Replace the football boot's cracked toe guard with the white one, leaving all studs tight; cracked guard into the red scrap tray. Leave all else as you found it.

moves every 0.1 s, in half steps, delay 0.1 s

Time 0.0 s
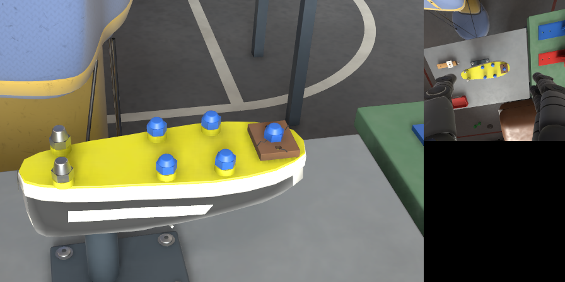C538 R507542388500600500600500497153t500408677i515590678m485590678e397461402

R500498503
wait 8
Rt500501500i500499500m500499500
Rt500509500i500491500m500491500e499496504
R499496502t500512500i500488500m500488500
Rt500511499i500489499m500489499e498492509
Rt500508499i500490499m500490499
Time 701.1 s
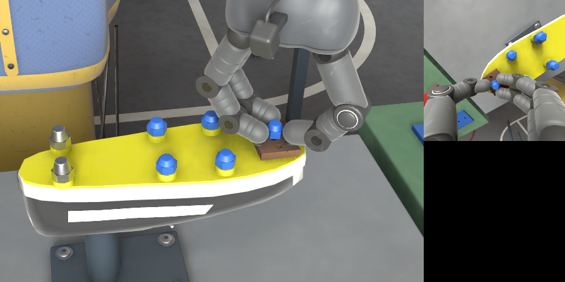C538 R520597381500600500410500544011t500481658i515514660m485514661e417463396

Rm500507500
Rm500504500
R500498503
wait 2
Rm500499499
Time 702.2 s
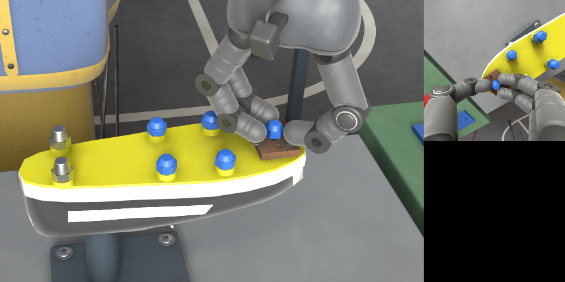C538 R521597381500600500411500545011t500483658i515516660m485516660e417464396

Rt500503500i500495500m500495500
Rt500498500i500498500m500495500
Ri500500499m500494500
Rt500501499i500498499m500499499
R502498501498498499500t500505498i500497498m500498498
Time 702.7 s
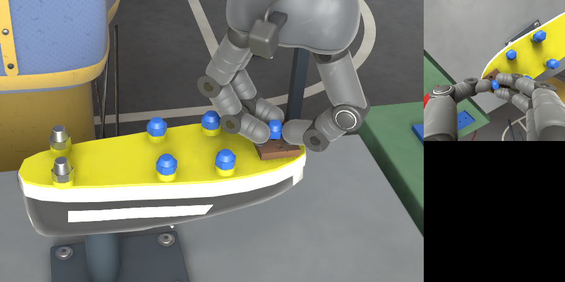C538 R521597381500600500411500545006t500483659i515512660m485510661e417464396

R502498501500496500500t500506497i500495498m500497497
Rt500503499i500497499m500498499
Rt500499500i500499500m500499500
R499498502t500498500i500501500m500501500
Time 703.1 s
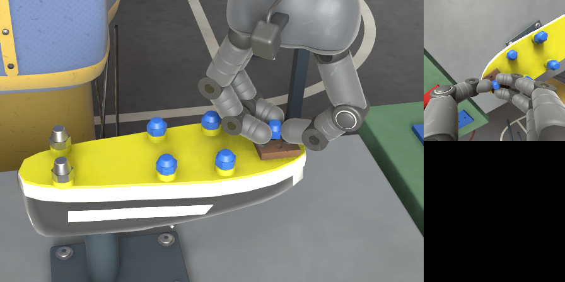C538 R521597381500600500410500544005t500484658i515512660m485511661e417464396

Rt500496500i500503500m500502500
Rt500496500i500504500m500504500
Rt500495500i500505500m500505500
Rt500496500i500507500m500510500
hold
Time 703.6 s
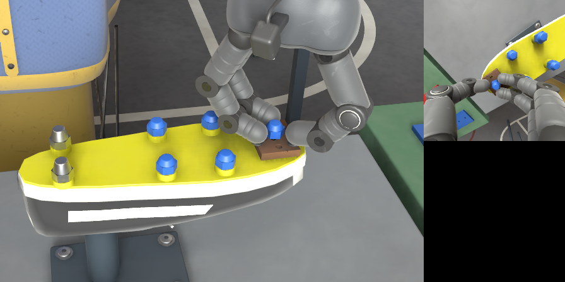C538 R521597381500600500410500544014t500479658i515516660m485515661e417464396

Rm500504500
Ri500501500
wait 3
R500498503498504499500t500505501i500495500m500495500
Rm500494500
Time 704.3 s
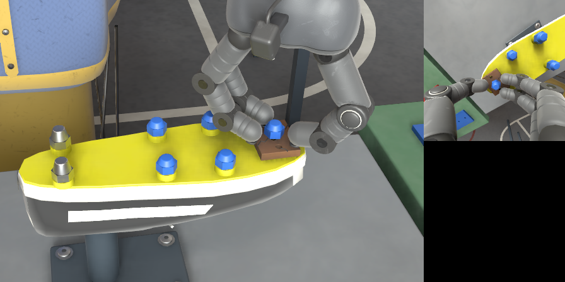C538 R521597381500600500410500544021t500478658i515520660m485521661e417464396

Rt500505500i500495499
Rt500504500i500495500m500494500
Rt500503500i500495500m500494500
Rt500503500i500495500m500494500
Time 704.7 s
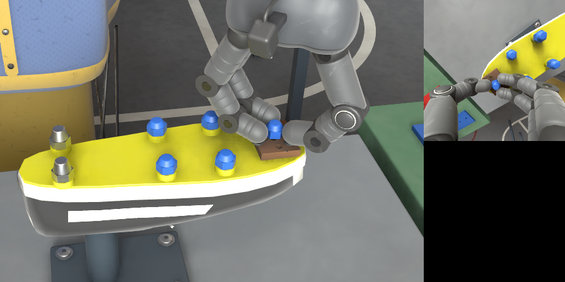C538 R521597381501600500411501545008t500484659i515514660m485514661e416464396

Rt500499500i500499500m500494500
Rt500500499i500499499m500499499
Rt500503498i500498499m500498498
R500498500500498500500t500505497i500496498m500498497
Rt500503498i500498498m500498498
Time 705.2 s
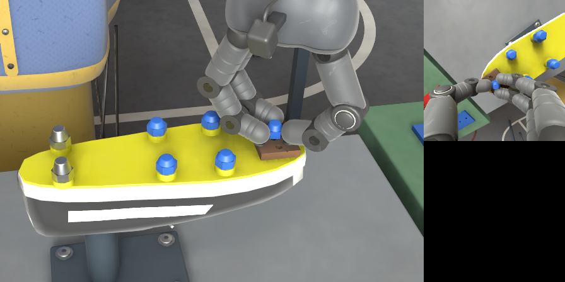C538 R521597381501600500411501545005t500484659i515512660m485511660e416464396

R499498502499498502500t500502499i500499499
Rt500501500m500499500
R500496503500498500500t500499500i500501500m500501500
Rt500497500i500503500m500502500
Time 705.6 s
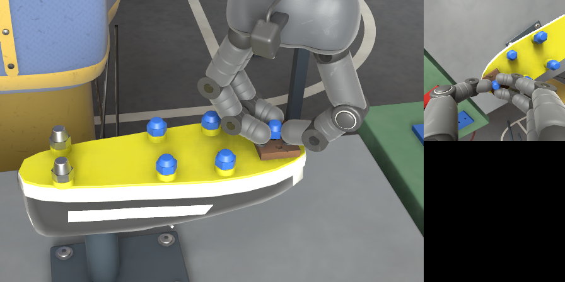C538 R521597381500600500410500544005t500485659i515512660m485511660e417463397

Rt500496500i500504500m500504500
Rt500495500i500505500m500505500
Rt500496500i500507500m500509500
Rt500497500i500505500m500507500
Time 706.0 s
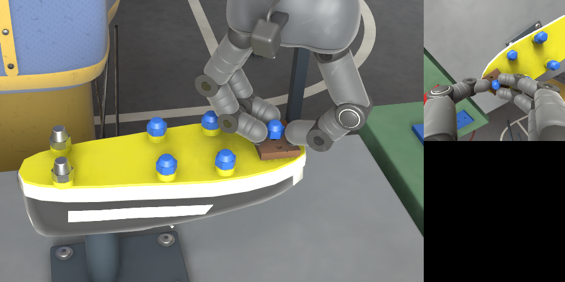C538 R521597381500600500410500543016t500479659i515518660m485517660e417463396

Rm500504500
hold
hold
R499498502500502500500
R499498502500504500500t500505500i500496500m500495500
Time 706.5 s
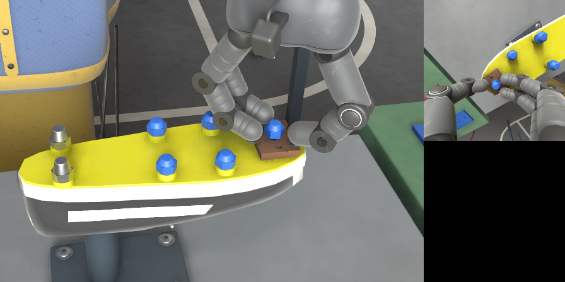C538 R521597381500600500410500543021t500478658i515521660m485521660e417463396

R499498502500504500500t500506500i500495500
Ri500495500m500495500
Rt500504500i500495500m500495500
Ri500495500m500495500
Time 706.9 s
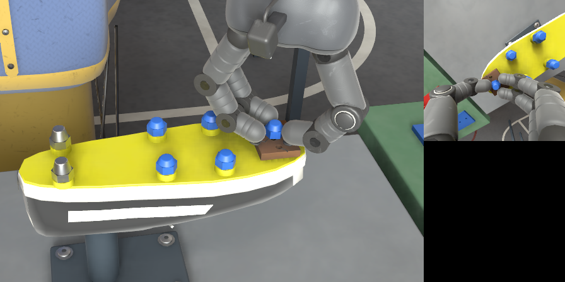C538 R521597381500600500411500545010t500483659i515516660m485516660e416464396

Rt500498500i500495500m500495500
Ri500495500m500494500
Ri500499500m500494499
Rt500502500m500499499
R502498501500498500500t500504499i500499499m500499498
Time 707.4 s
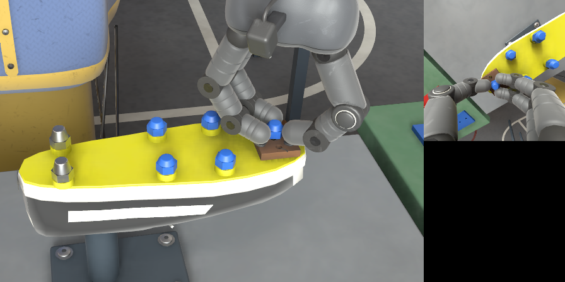C538 R520597381500600500411500545006t500482659i515511660m485511661e416464396

R502498501500496500500t500506497i500497498m500497497
Rt500503498i500498498m500497498
R499498502t500499500i500499500m500499500
Rt500497501i500501501m500501501
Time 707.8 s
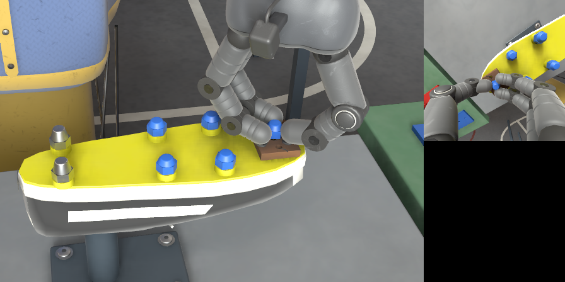C538 R520597381500600500410500544006t500483658i515511660m485512661e416464396

Rt500496501i500503501m500502501
Rt500496500i500504500m500504500
Rt500495500i500505500m500505500
Ri500508500m500510499
Rt500498500i500506500m500509499
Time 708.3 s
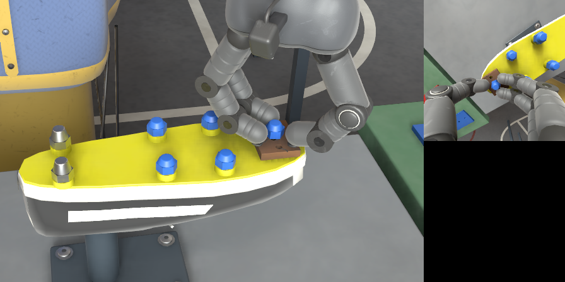C538 R520597381500600500410500544015t500479659i515515660m485516661e416464396

Rm500505500
Rm500501500
Rt500501500m500498500
hold
Rm500499500
R500498503500502500500t500504500i500496500m500496500
Rt500505500i500495500m500495500
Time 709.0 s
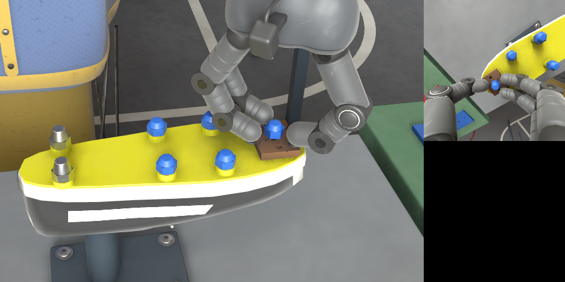C538 R520597381500600500410500544020t500478659i515520660m485521660e416464396

Ri500495500m500495500
Rt500503500i500495500m500495500
Rt500503500i500495500m500495500
Rt500503500i500495500m500495500
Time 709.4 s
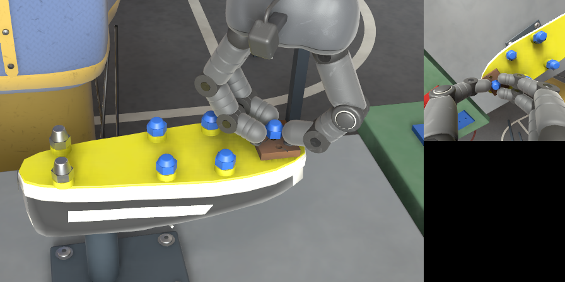C538 R521597381500600500411500545010t500483659i515515660m485515660e416464396

Rt500498500i500495500m500495500
Ri500499500m500495500
Rt500501499i500499499m500499499
Rt500504498i500498498m500499498
R502498501500498500500t500506498i500496498m500497498
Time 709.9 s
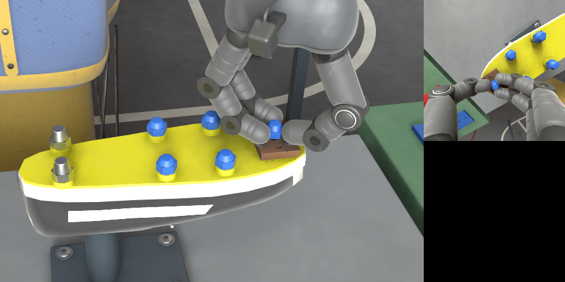C538 R520597381500600500410500545006t500483659i515511660m485511661e416464396

Rt500503499i500497499m500497499
Rt500499500i500499500m500499500
Rt500497500i500501500m500501500
Rt500496500i500503500m500502500
Rt500496500i500504500m500504500
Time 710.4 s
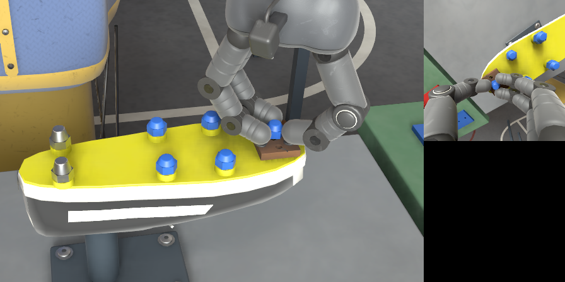C538 R521597381500600500410500544007t500483658i515511660m485512661e416464396

Rt500495500i500505500m500505500
Ri500509500m500509500
Rt500498500i500507500m500507500
Ri500504499m500504499
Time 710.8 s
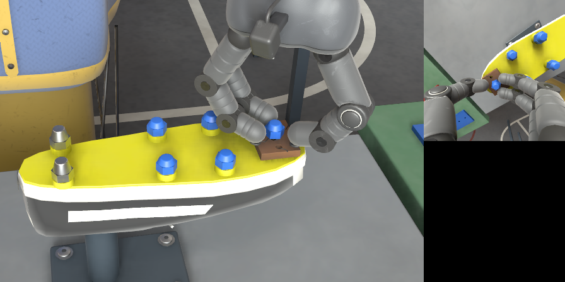C538 R521597381500600500410500544020t500477658i515520660m485520661e417464396

Ri500501500
Rt500501500
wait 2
R499498502500502500500t500504500i500496500m500496500
Rt500505500i500495499
Ri500495499m500496500
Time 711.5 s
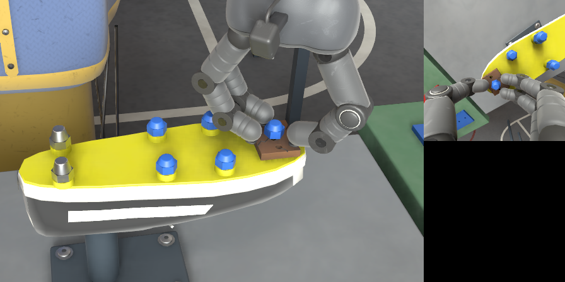C538 R521597381500600500410500544019t500479658i515520660m485520660e416464396

Rt500503500i500495500m500496500
Rt500503500i500495500m500496500
Rt500503500i500496500m500496500
Rt500498500i500495500m500496500
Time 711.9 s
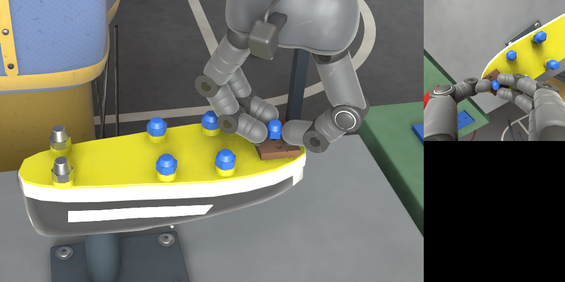C538 R521597381500600500410500545009t500484659i515514660m485515660e416464396

Ri500495500m500495500
Ri500501500m500495500
Ri500502500m500495500
R502498501500498500500t500502500i500499500m500499500
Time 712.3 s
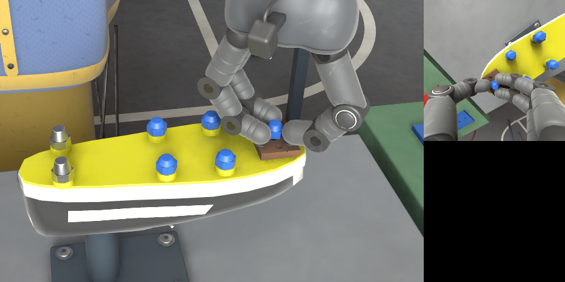C538 R520597381500600500410500545007t500482659i515511660m485511661e416464396

Rt500503499i500497499m500499498
Rt500501500i500500499m500502499
Rt500497500i500506500m500506500
Rt500495500i500509500m500508500
Ri500509500m500508500
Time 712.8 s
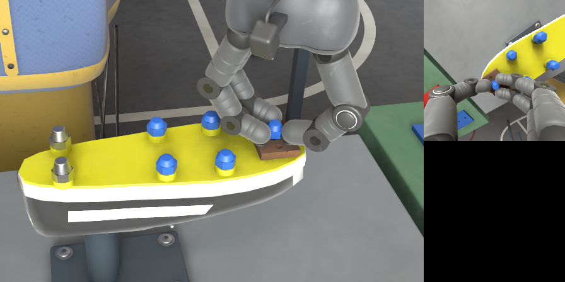C538 R521597381500600500410500544008t500483659i515512660m485513660e416464396

Ri500505500
Rt500499500m500502500
hold
hold
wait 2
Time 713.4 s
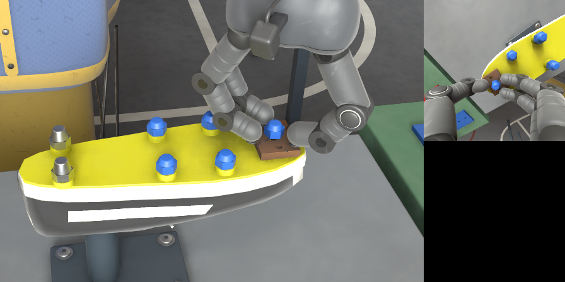C538 R521597381500600500410500544020t500478658i515520660m485521660e416464396

R500498503500502500500t500505500i500496500m500496500
Rt500506500i500495500m500495500
R500498503500502500500i500495500m500495500
Rt500504500i500495500m500495500
Ri500495500m500495500
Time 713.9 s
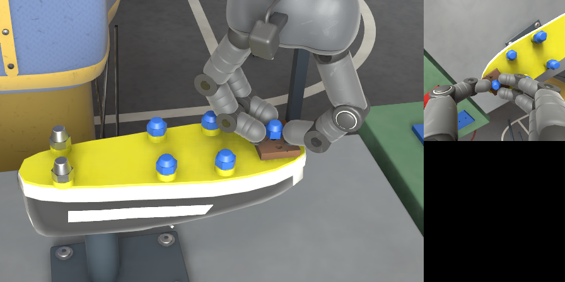C538 R521597381500600500411500545011t500483658i515516660m485516660e416464396

R498498503t500498500i500495500m500495500
Ri500498500m500495500
Ri500501500m500494500
Rt500502499i500499499m500499499
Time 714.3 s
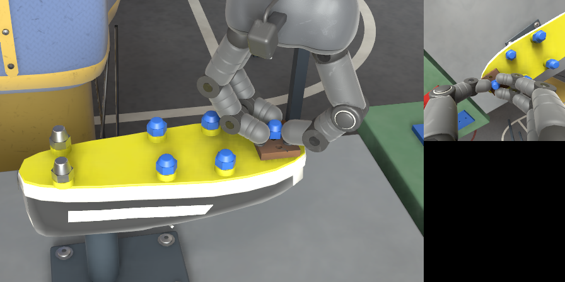C538 R520597381500600500411500545007t500482659i515512660m485510661e416464396

R502498501498498499500t500504499i500497499m500499498
Ri500497499
R499498502499498502500t500502499i500498499m500499499
R499498502t500499500i500500499m500499500
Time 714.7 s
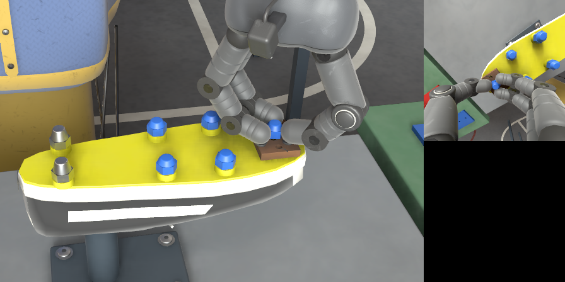C538 R521597381501600500410501544005t500484658i515511660m485511660e416464396

R500498503500498500500t500498500i500502500m500500501
Rt500497500i500503500m500502500
Rt500496500i500504500m500503500
Rt500495500i500505500m500505500
